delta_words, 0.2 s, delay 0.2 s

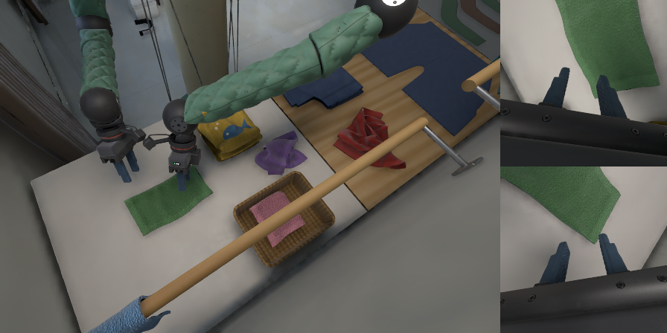R -315 695 293, 12 86 -49, -10 -48 -87, 43. L -157 697 271, -7 88 -47, 7 47 88, 40. Base. Camera 798, 5 91 42, 100 -5 0

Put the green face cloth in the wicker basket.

R right 10 up 4 away 6 tipaway 8 cw 12 tipright 1 open 5 L up 5 near 21 tipaway 8 cw 14 tipleft 2 open 5
